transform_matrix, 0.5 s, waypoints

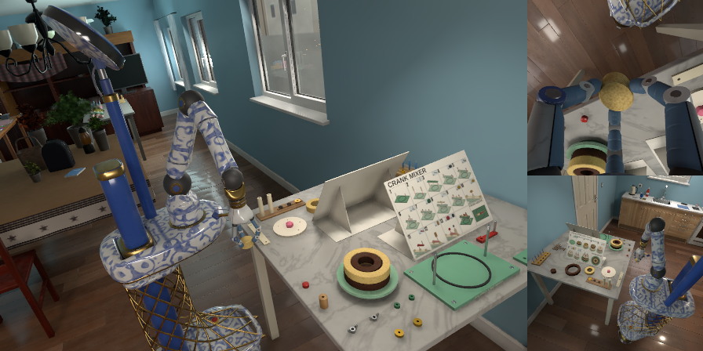R 177 -302 146, 0 -1 -100, 91 42 0, 40, tips 0 -27 146, 24 14 146, -25 14 145. Base. Camera -219 -1304 876, 42 81 -41, 84 -51 -16
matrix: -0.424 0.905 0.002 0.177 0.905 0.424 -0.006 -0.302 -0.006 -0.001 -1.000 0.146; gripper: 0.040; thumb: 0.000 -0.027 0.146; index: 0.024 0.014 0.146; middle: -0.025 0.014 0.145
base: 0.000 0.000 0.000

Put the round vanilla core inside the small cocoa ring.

matrix: -0.429 0.903 0.002 0.178 0.903 0.429 -0.004 -0.303 -0.004 0.000 -1.000 0.146; gripper: 0.025; thumb: 0.000 -0.020 0.144; index: 0.016 0.009 0.142; middle: -0.017 0.008 0.142
base: 0.056 -0.132 0.175
